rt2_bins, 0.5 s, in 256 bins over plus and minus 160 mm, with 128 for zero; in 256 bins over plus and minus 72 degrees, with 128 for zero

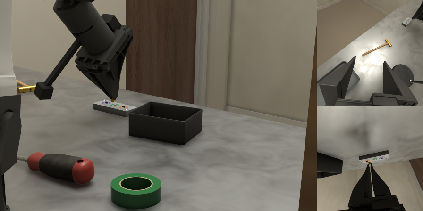R 430 -96 41, 66 5 -75, -7 100 0, 4. L 369 315 118, 58 -50 -65, -72 -68 -12, 75. Camera -179 -813 291, 69 67 -28, 70 -71 2

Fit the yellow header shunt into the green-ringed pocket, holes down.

0 140 139 133 131 110 135 243 128 128 128 128 128 128 0
